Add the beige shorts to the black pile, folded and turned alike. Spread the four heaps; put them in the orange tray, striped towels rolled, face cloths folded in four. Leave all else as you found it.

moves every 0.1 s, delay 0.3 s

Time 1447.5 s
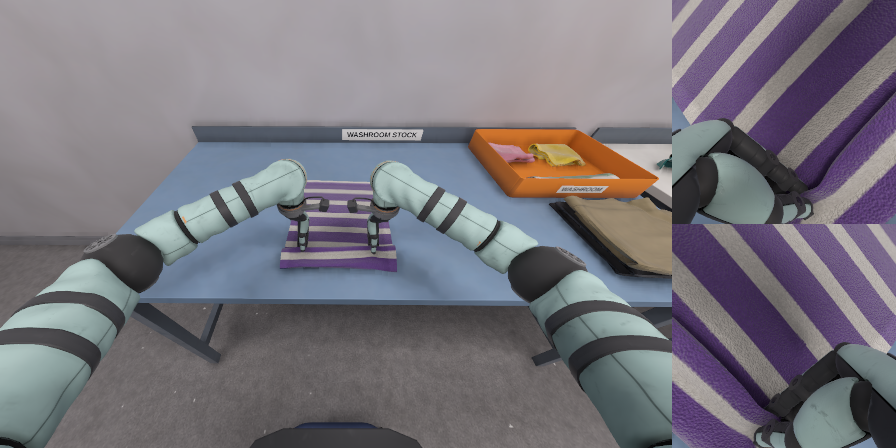C547 R523619339499584446501554584000t513527605i518541605m503538605e580577293 L477619339499584446499446416000t514470605i518457606m503459605e420573294 E500534

R500498495 L500499496 B504500500
Rt506543475 L500498497
hold
hold
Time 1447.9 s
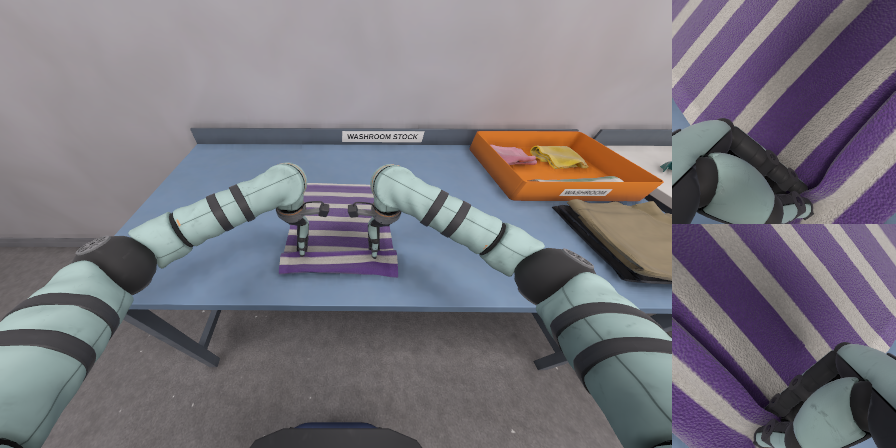C547 R523619335499584446501554584000t513527605i518541605m503538605e582577292 L477619336499584445498445416000t514470605i518457606m503459605e418573294 E500534

hold
hold
R500498499502500500500t505541478i496475485m502488492
R499497498504500500500t502526489i498489494m500501497
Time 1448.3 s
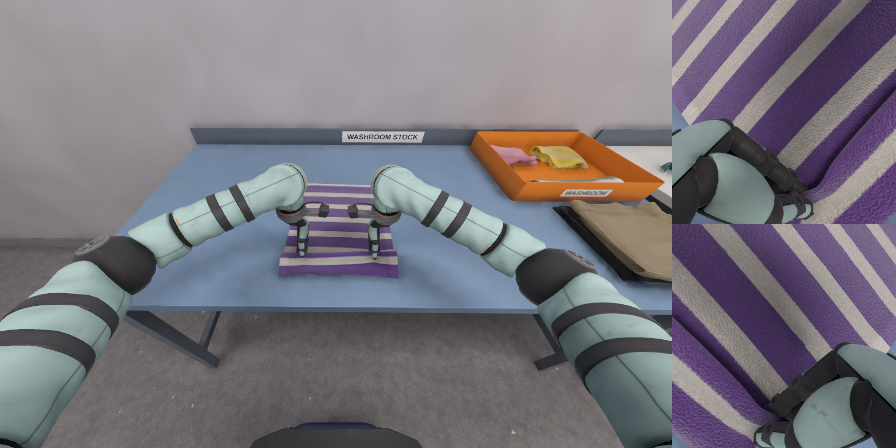C547 R523619335499584446501554584000t513527605i518541605m503538605e582577292 L477619336498584445498445416000t514470605i518457606m503459605e418573294 E500534

R500497498505500500500t500499498i500513501m500517501
R500497498506500500500t499483499i500526500m500526500
R500496499509500500500t499478499i497528500m501524500
R500494500511500499500i498521499m501517499
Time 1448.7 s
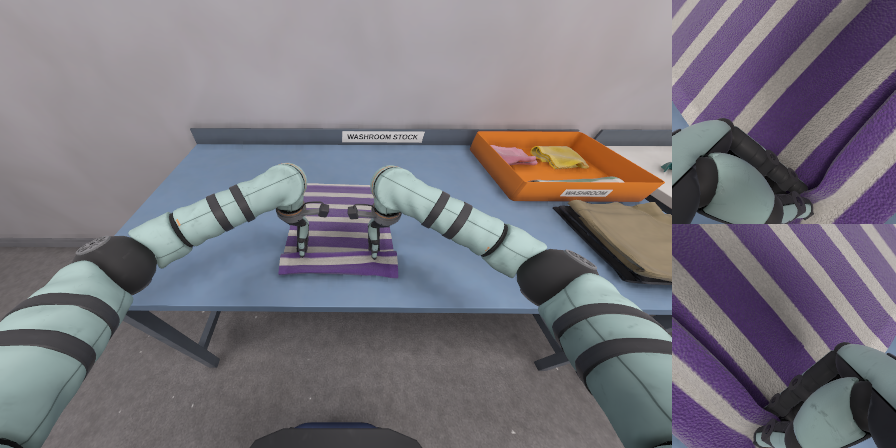C547 R523619335499586448501552586000t513528605i519541605m503539606e583578292 L477619336499584445498445416000t514470605i518457606m503459605e418573294 E500534

R500493499512500499500t500492500i498508499m501509499
R500493498513500500500i499501500m500504500
R500492497514500500500
R500491496515500500500t500501500i500499500
